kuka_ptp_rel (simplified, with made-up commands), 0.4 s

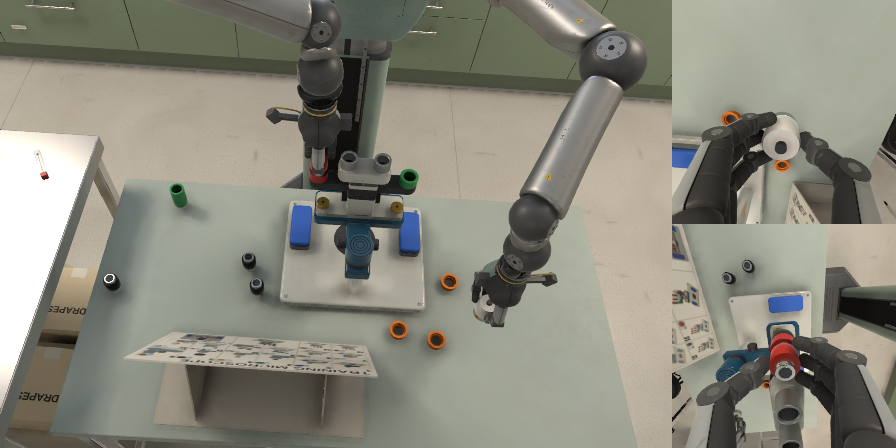R joints 118 20 -108 124 -67 18 13, 393 -49 312, -3 2 -100, -100 0 3, 30, tips 0 -24 145, 23 18 146, 0 24 147, -23 19 146. L joints 97 35 -126 76 -61 13 -47, 606 310 141, -1 0 -100, 100 1 -1, 35, tips 0 25 145, 23 -17 145, 0 -28 147, -23 -17 144. Torso joints 785. Base. Camera 1100 -31 1182, -54 2 -84, -4 100 5

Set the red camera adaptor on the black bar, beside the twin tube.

R: PTP_REL {A1 -1.23, A2 -0.29, A3 -0.81, A4 -0.28, A5 0.38, A6 -1.54, A7 -0.27}
R: GRIP(15.1)
R: SET_thumb({thumb_x 0.0, thumb_y -2.2, thumb_z 0.8})
R: SET_middle({middle_x 0.0, middle_y 3.2, middle_z 1.3})
L: PTP_REL {A1 -0.02, A2 -0.03, A3 -0.01, A4 -0.06, A5 0.01, A6 0.03, A7 -0.02}
L: GRIP(20.6)
